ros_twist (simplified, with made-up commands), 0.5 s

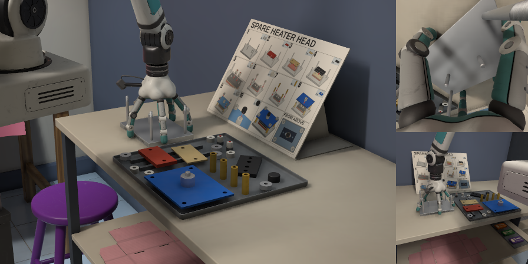R 562 196 17, 0 0 -100, 98 -20 0, 151, tips 0 -81 148, 99 -31 140, 49 70 146, -47 70 147, -94 -30 143. Base. Camera -484 -1125 645, 63 69 -36, 74 -67 1

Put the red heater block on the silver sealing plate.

twist: {linear: {x: 0.000, y: 0.000, z: 0.028}, angular: {x: 0.00, y: 0.00, z: 0.00}}
gripper: {position: 0.158}
thumb: {thumb_x: 0.000, thumb_y: -0.006, thumb_z: -0.004}
index: {index_x: 0.030, index_y: -0.011, index_z: -0.024}
middle: {middle_x: 0.003, middle_y: 0.002, middle_z: 0.000}
ring: {ring_x: -0.004, ring_y: 0.000, ring_z: -0.002}
little: {little_x: -0.032, little_y: -0.012, little_z: -0.022}
cmd_vel: {linear: {x: 0.000, y: 0.000}, angular: {z: 0.000}}
